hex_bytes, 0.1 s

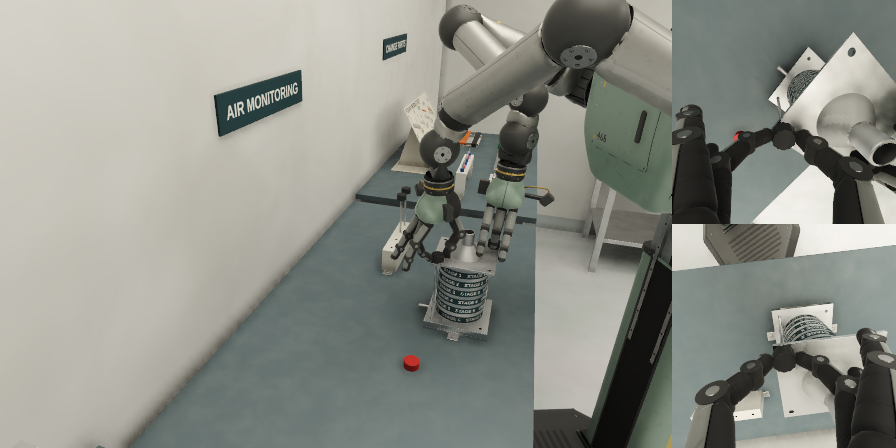R 355 490 939, -8 100 -3, -39 -6 -92, 21, tips 0 -20 144, 23 81 144, 0 19 147, -23 78 145. L 214 490 878, 8 100 4, 97 -8 22, 22, tips 0 21 145, 23 -88 141, 0 -19 146, -23 -80 144. Base. Camera 681, 0 43 90, 100 1 0

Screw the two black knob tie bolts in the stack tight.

7FB8007FD7ED7FB67AD3D8007F180580080080080080080080080080080080180B7FD80A67CD268008008008008008008008008008007F37FD800800800
